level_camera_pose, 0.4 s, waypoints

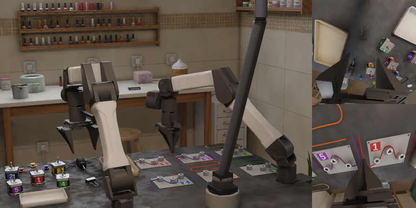R 53 558 1851, -3 100 1, -94 -3 -33, 2. L -253 488 1657, 2 100 -3, -88 1 -48, 75. Camera 1405, 0 20 98, 100 2 0
R513640713497600501406497467002 L437622664502600497412501452075

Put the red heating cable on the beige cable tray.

R506604712461591517408464484001
